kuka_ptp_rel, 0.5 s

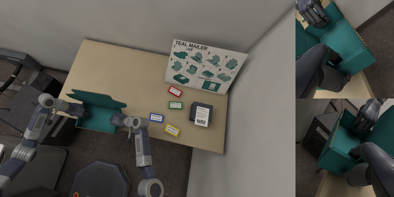R joints 40 64 -80 61 108 -71 -79, 541 -139 885, 1 17 -99, 4 99 17, 8, tips 15 46 122, 21 67 123, 4 70 123, -13 71 121, -28 74 109. L joints 14 45 -27 65 52 -95 -70, 540 102 883, 1 5 -100, -4 100 5, 4, tips 16 -40 122, 18 -58 124, 4 -61 121, -13 -59 120, -27 -62 109. Torso joints 603. Base. Camera 421 -349 1883, 31 7 -95, 23 -97 0

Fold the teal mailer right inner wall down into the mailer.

R: PTP_REL {A1 0.79, A2 -2.24, A3 1.74, A4 -3.17, A5 4.89, A6 -1.74, A7 -5.90}
R: GRIP(0.4)
R: SET_thumb({thumb_x -0.7, thumb_y -1.7, thumb_z 2.2})
R: SET_index({index_x 0.6, index_y 1.2, index_z 1.1})
R: SET_middle({middle_x 1.0, middle_y -1.1, middle_z 0.6})
R: SET_ring({ring_x 0.4, ring_y 3.7, ring_z 1.0})
R: SET_little({little_x 1.0, little_y -2.1, little_z -0.1})
L: PTP_REL {A1 0.00, A2 -0.05, A3 -0.02, A4 0.10, A5 -0.02, A6 -0.01, A7 0.05}
L: GRIP(0.5)
